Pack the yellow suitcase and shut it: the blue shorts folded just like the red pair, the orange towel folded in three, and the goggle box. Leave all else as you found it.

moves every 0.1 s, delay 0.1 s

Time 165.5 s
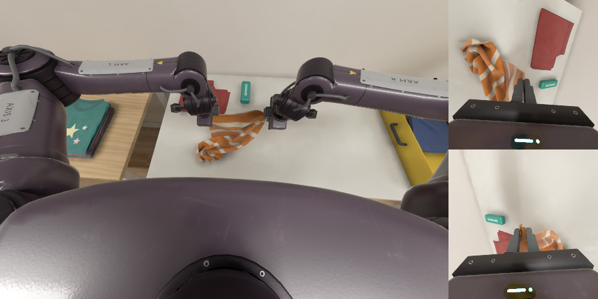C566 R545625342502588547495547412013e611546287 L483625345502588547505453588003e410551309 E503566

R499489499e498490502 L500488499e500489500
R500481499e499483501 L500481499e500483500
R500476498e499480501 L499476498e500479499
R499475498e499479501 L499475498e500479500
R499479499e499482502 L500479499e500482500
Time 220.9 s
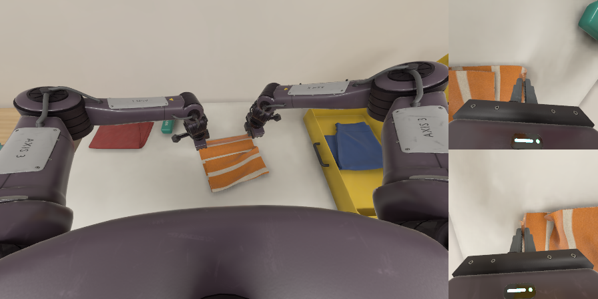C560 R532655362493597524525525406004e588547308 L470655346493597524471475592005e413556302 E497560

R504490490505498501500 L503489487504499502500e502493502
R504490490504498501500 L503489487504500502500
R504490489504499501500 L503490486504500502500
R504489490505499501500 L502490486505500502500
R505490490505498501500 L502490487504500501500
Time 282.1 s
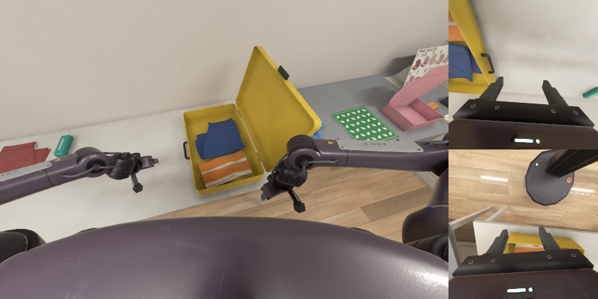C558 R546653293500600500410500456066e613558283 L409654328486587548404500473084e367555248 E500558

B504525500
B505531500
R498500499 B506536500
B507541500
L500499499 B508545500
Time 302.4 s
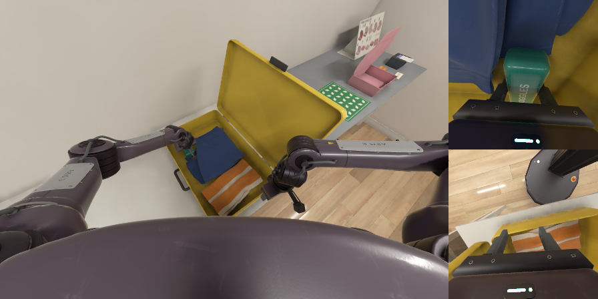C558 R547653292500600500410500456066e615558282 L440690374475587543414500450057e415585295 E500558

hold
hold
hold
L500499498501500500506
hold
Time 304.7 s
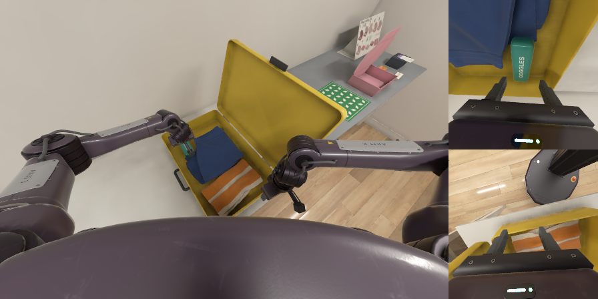C558 R547653292500600500410500456066e615558282 L442661364477587543412500453069e398575291 E500558

L498483476497504499500
L497486475496505499500
L495488472496506499500e484490489
L494489471496506499500
L492489470496506499500
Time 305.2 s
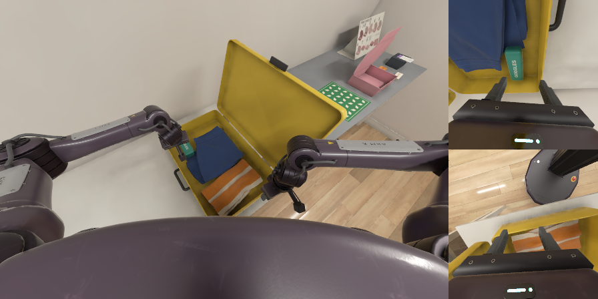C558 R547653292500600500410500456066e615558282 L440652351483590539408499462069e389570284 E500558

L491490468495506499500
L490491466495505499500
L488492465496505499500
L487493463496506499500
L486494461496506499500
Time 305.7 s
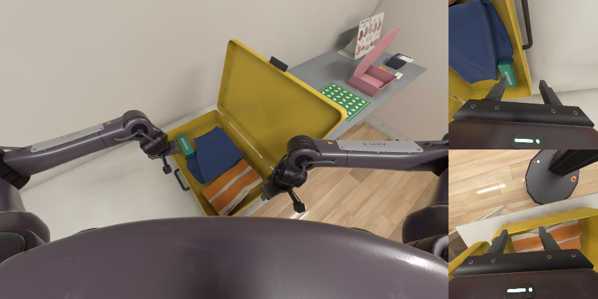C558 R547653292500600500410500456066e615558282 L435647333489594534404499472069e378565271 E500558

L485495462496506498500
L485496463496505498500
L486497466497505499500
L488498470497504500500
L491499476497503500500
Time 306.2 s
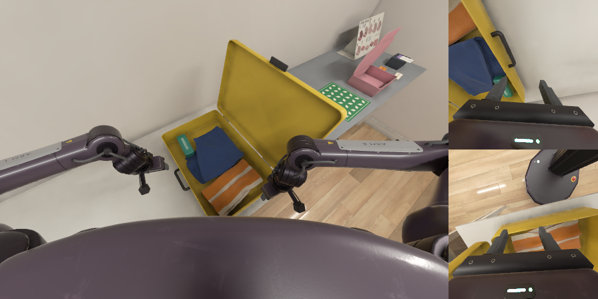C558 R547653292500600500410500456066e615558283 L427645313494596528402499482069e370557253 E500558

L493500482498502499500
L495500488
L498499495500501500500
L500499498
hold
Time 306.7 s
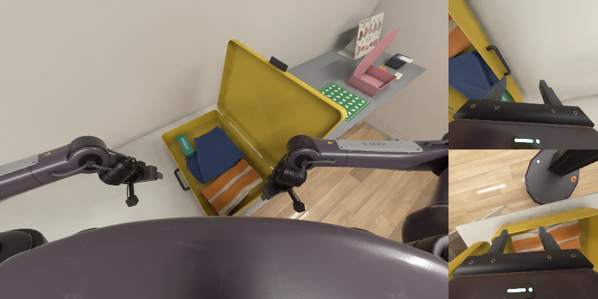C558 R547653293500600500410500456066e615558283 L424645306496596526401500486069e369554248 E500558

hold
B498501503
B493504513
B485508526
B476512539
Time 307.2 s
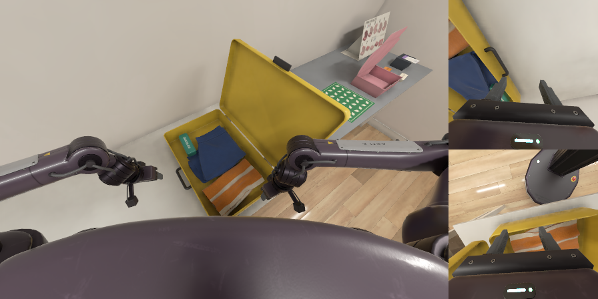C558 R546654292500600499410499456066e613558281 L424645305496597526401499486069e368554246 E500558

B469515550
B463517560
B459518567
B457519571
B456520572
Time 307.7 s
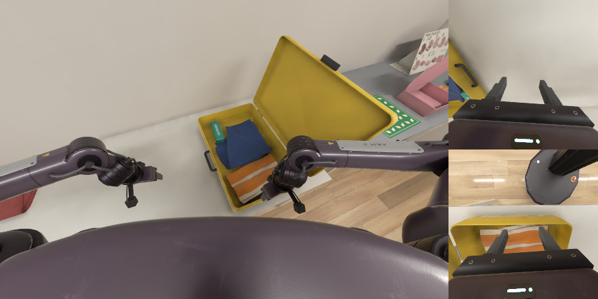C558 R547653292500600500410500456066e615558283 L424645306496596526401500486069e369554247 E500558

B457519571
B459518568
B464517561
B469515551
B475512541
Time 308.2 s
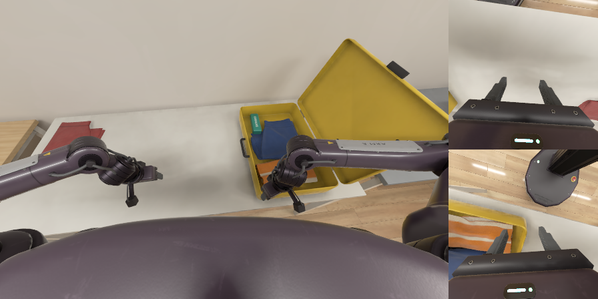C558 R547653293500600500410500456066e616558284 L425645307496596526401500486069e370554249 E500558

B483508529
B492504515
hold
hold
hold
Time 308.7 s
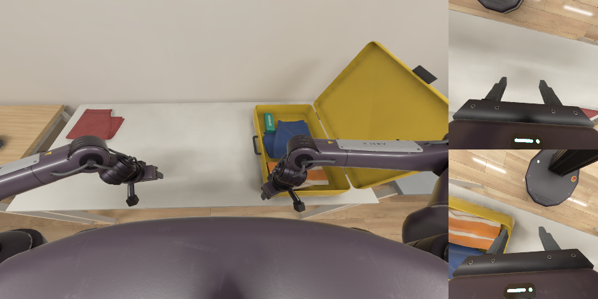C558 R547654293500600499410500456066e615558283 L424645307496596526401500486069e369554248 E500558

hold
hold
hold
hold
hold
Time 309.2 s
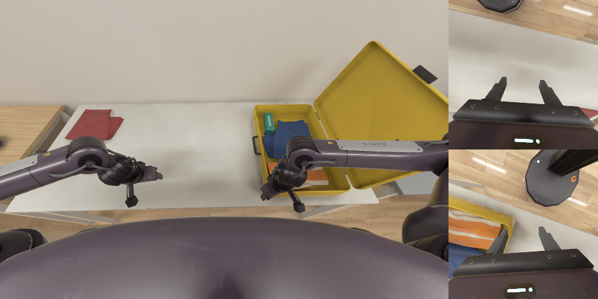C558 R547653293500600500410500456066e615558283 L424645306496596526401500486069e369554248 E500558

hold
hold
E492495
E468483
E436467
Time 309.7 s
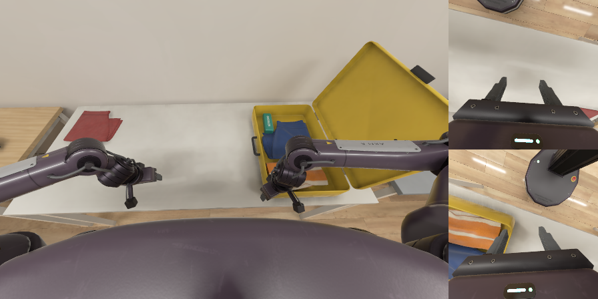C557 R544654294500600500412500452066e613559287 L421646303495596526402500481069e369554242 E498557

E407453
E394446
E400448
E425461
hold
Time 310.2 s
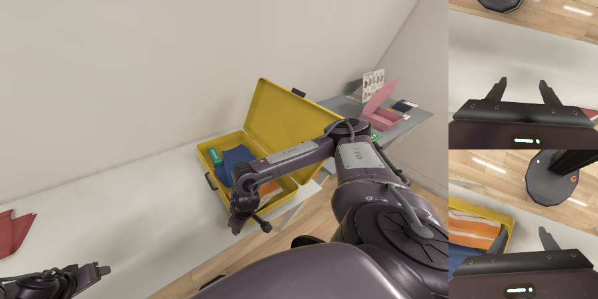C542 R509659304500600500446500416066e572564331 L397651252483596520423500436069e381559174 E469542

hold
hold
hold
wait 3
R502497501500499500500
R503494503501497501500
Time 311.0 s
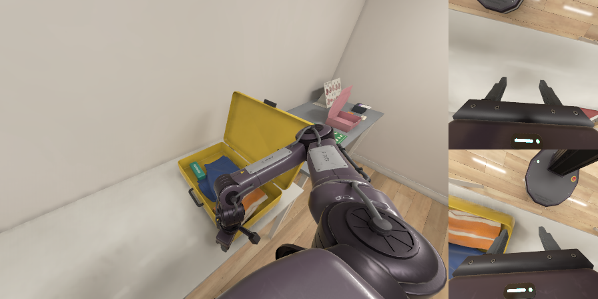C540 R504659305500600500452500412066e566564335 L396651245482596519427500431069e384560166 E465540

R503491505502495502500
R504489506502494502500
R505488508502493502500
R506486510502493502497
R507484511502492502500
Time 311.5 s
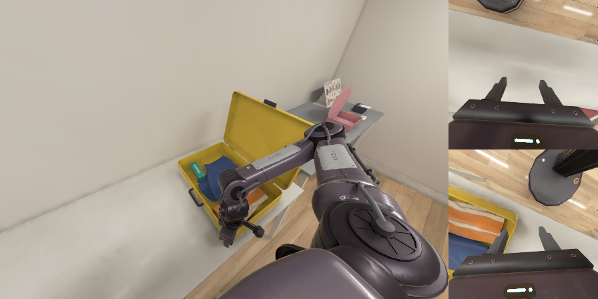C540 R506654308497600503462501408066e573560333 L396651245482596519427500431069e384560166 E465540

R507482512503490502500
R508480514504489502500
R508478516504488502500
R509476517504487502500
R510475519505486503500
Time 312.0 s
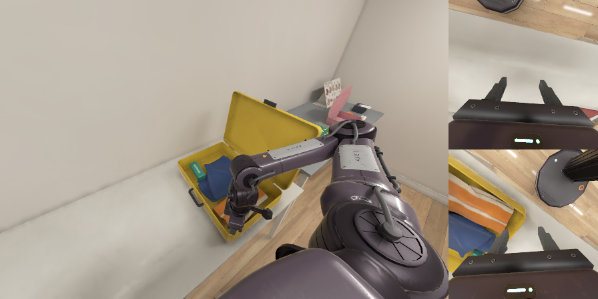C540 R510643317492599508482506402063e586555326 L396651245482596519427500431069e384560166 E465540

R511474520506485503500
R512474520506485502496
R512474521507485502500
R511475522507485502495
R511475522507485501500
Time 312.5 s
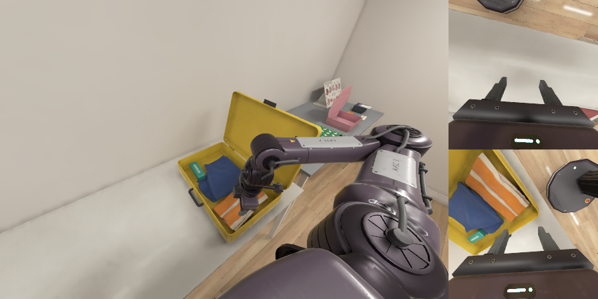C540 R515628328483597516510517402063e600554313 L396651246482596519427500431069e384560166 E465540

R512475521507485501500
R513476521507486501500
R513476522508486501497
R513476522508485501500
R513476522508485501500
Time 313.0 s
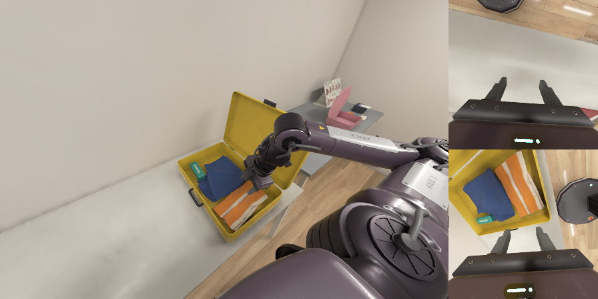C540 R522615341476594523536531412055e608555302 L396651246482596519427500431069e384560166 E465540

R513476522508486500500
R513475523509486500500e507498487
R514474523509486500500e506495488
R515474522509486499496e504492489
R515473522509486499500e503491492
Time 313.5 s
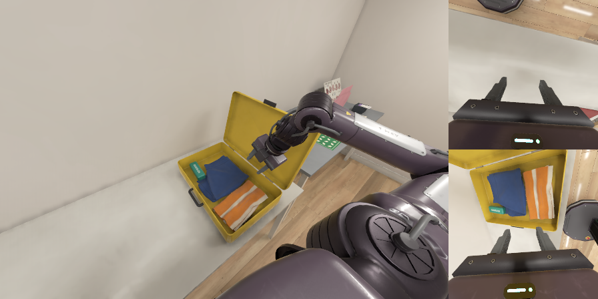C540 R529601354468590530558543431055e612553294 L396651246482596519427500431069e384560166 E465540

R515473522510486500495e503491490
R515473523510487500500e503489491
R516474523510487499500e502487493
R516475523510487498500e502488495
R516476524511487498500e501489496
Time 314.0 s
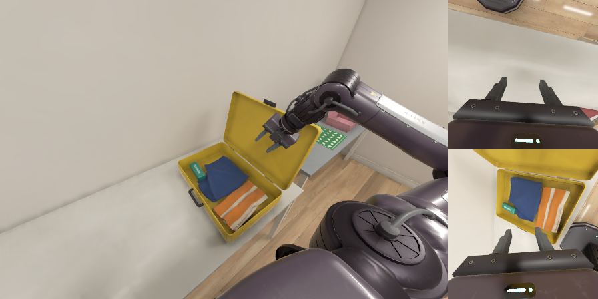C540 R538587367460584536574553458050e613547290 L396651246482596519427500431069e384560166 E465540

R516477525511487498500e500491499
R516479525511488498496e499497503
R516481524511488498500
R516483525512488498495
R515486525512488498500
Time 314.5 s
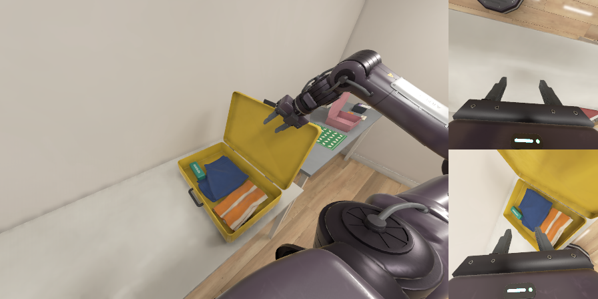C540 R546575382454578543582555488050e612545291 L396651246482596519427500431069e384560166 E465540

R515489525512489497500
R515492526512489497500
R514496527512489497497
R514497528513489497500
R513499528513490496500
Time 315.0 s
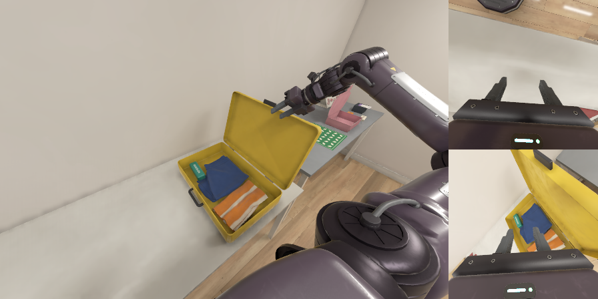C540 R554571397447570548584550519042e610545296 L396651246482596519427500431069e384560166 E465540

R513499529513490496500
R512499529513490496500
R512500530513491496500
R511500530512492496497
R510500528511492496500
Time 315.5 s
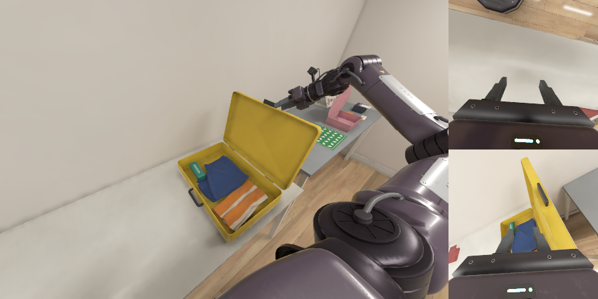C540 R561572415442562554581536546042e605548306 L396651246482596519427500431069e384560166 E465540

R510501526511493497496
R509502524508496498500
R507501519
R501500509501499499500e482498519
R499498501e496494504
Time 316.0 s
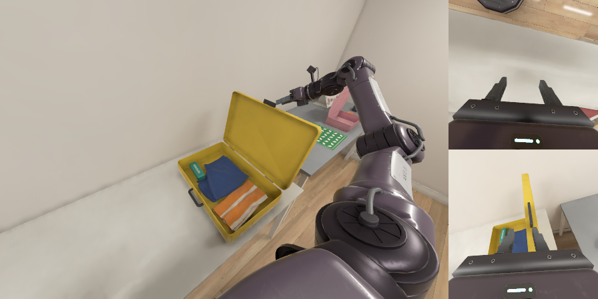C540 R566573428439556556578527557038e592554320 L396651245482596519427500431069e384559165 E465540

Re502495497
hold
Re502495498 Le499503502
hold
Re501497498
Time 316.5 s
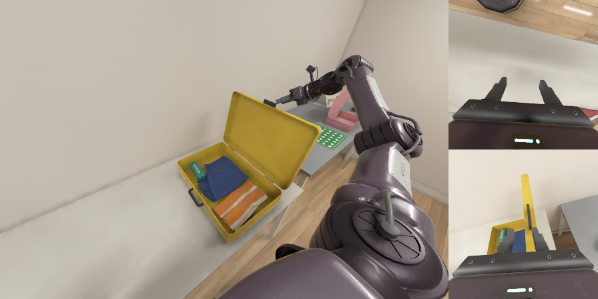C540 R566573429440557556578526558038e594551319 L396651246482596519427500431069e384560166 E465540

hold
Re502495498 Le499502501
hold
hold
Re501495499 Le499501503
